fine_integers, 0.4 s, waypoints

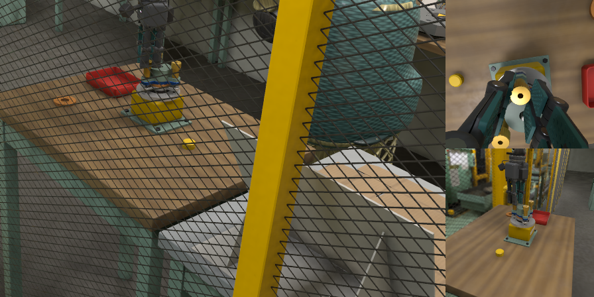R 719 -151 176, 0 -1 -100, -51 -86 1, 22. Camera 1785 897 726, -71 -53 -46, -64 76 12
71941,-15097,17631,30200,-8294,61,2248

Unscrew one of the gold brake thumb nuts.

72248,-15288,17620,30665,6882,29,0
